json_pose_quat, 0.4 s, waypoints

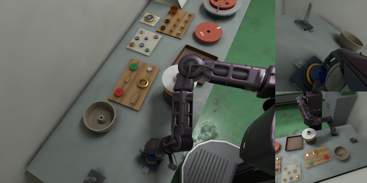R 396 174 24, -4 22 -97, 99 15 0, 24, tips 13 14 90, 13 64 92, 5 37 57, -8 35 51, -18 34 46. Base. Camera 297 310 901, 30 -38 -87, -87 -48 -9
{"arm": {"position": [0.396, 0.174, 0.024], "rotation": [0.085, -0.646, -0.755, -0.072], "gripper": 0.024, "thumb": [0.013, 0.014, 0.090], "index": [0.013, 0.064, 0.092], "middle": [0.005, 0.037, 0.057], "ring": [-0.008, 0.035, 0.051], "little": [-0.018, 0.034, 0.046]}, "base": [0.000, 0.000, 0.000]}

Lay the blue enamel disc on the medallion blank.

{"arm": {"position": [0.395, 0.176, 0.022], "rotation": [0.117, -0.642, -0.751, -0.102], "gripper": 0.009, "thumb": [0.013, 0.017, 0.090], "index": [0.014, 0.060, 0.091], "ring": [-0.008, 0.035, 0.050], "little": [-0.017, 0.034, 0.046]}}
